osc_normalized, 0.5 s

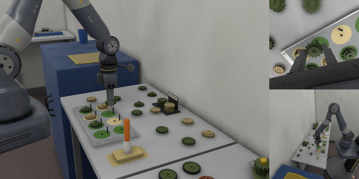R 425 -43 863, 0 0 -100, -46 -89 0, 42. Base. Camera -113 -849 1275, 59 72 -36, 77 -64 -1

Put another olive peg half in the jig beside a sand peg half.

[-0.098, -0.039, -0.033, -0.001, 0.004, -0.012, 0.41, 0.000, 0.000, 0.000]
